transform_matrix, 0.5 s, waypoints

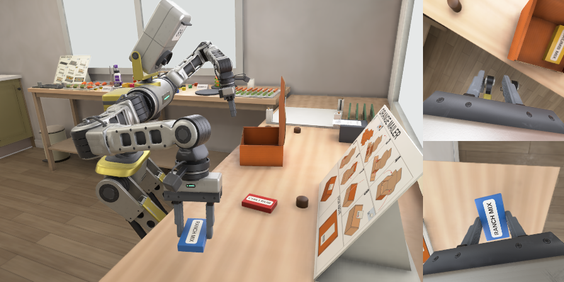R 330 -653 83, 0 -14 -99, -100 3 0, 50. L 371 150 133, 17 0 -98, 0 -100 0, 40. Base. Camera 443 -1181 466, -12 94 -33, 99 12 -4
right matrix: -0.029 -1.000 -0.003 0.330 -0.990 0.029 -0.141 -0.653 0.141 -0.001 -0.990 0.083; gripper: 0.050
left matrix: 0.985 -0.002 0.174 0.371 -0.003 -1.000 0.002 0.150 0.174 -0.003 -0.985 0.133; gripper: 0.040
base: 0.000 0.000 0.000

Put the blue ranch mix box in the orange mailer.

right matrix: 0.406 -0.912 0.057 0.374 -0.903 -0.410 -0.132 -0.461 0.143 0.002 -0.990 0.096; gripper: 0.048
left matrix: 0.985 -0.002 0.174 0.371 -0.003 -1.000 0.002 0.150 0.174 -0.002 -0.985 0.133
